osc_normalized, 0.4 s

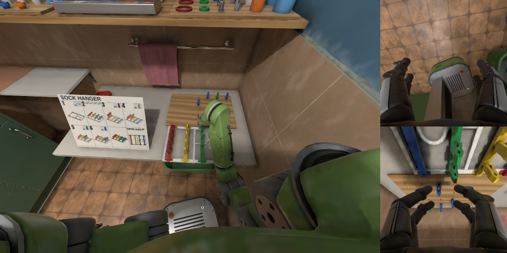R 506 -199 919, 51 -12 -85, 23 97 0, 42, tips 19 -29 146, 18 29 147, -18 28 146, -18 -28 146. L 83 440 684, 0 0 -100, 91 -42 0, 126, tips 18 74 147, 18 -74 147, -18 -74 147, -18 74 147. Base. Head -12 54. Camera 103 -14 1471, 57 -12 -81, -20 -98 0

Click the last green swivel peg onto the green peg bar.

[0.488, -0.280, -0.003, 0.001, 0.003, -0.006, 0.33, 0.000, 0.000, 0.000, 0.000, 0.000, 0.000, 0.000, 0.000, 0.000, 0.000, 0.000, 0.000, 0.002, 0.000, 0.000, 0.000, 0.000, 0.000, -1.00, 0.000, 0.000, 0.000, 0.000, 0.000, 0.000, 0.000, 0.000, 0.000, 0.000, 0.000, 0.000, 0.000, 0.000, 0.000, 0.000, 0.000]
